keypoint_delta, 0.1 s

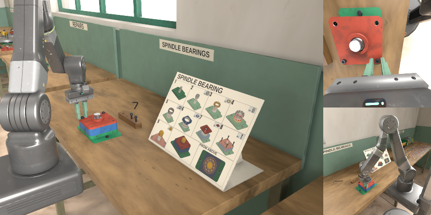R -354 505 1203, 0 100 0, -78 0 -63, 20. Base. Camera 576, -1 37 93, 100 2 0

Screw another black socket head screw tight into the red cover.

R500498500506501504496501495 B500500500
